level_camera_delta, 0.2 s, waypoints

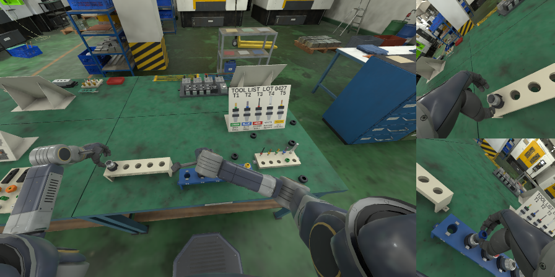R -32 565 314, 0 100 0, -18 0 98, 16, tips 15 33 124, 24 65 125, 5 62 124, -10 43 56, -22 42 51. L -487 568 347, 1 100 0, 22 0 -98, 46, tips 14 -16 125, 24 -77 125, 6 -77 125, -10 -40 66, -21 -39 60. Base. Camera 740, 0 77 64, 100 0 0

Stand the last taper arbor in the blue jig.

R499500500500500500485t502516495i498489497m500493498r500500500l500500500 L490507500501495501501t500500499i500500500m500500500r500500499l500500500 B500500500
